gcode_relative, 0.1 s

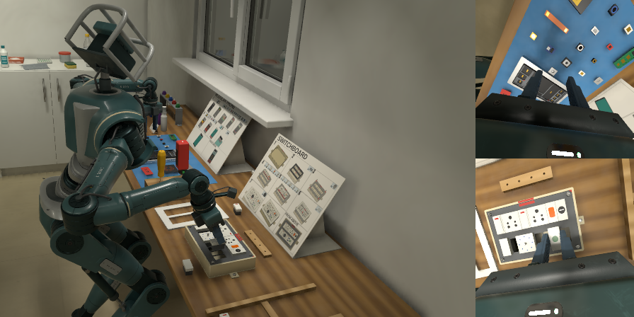R 269 -460 97, 40 0 -92, -1 -100 0, 21. L 299 457 117, 0 0 -100, 91 41 0, 48. Base. Camera -203 -1465 814, 42 82 -38, 90 -42 9

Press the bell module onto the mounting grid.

T1 G91 G1 X-0.3 Y-0.2 Z-6.9 A0.0 B0.0 C0.0 S9.9
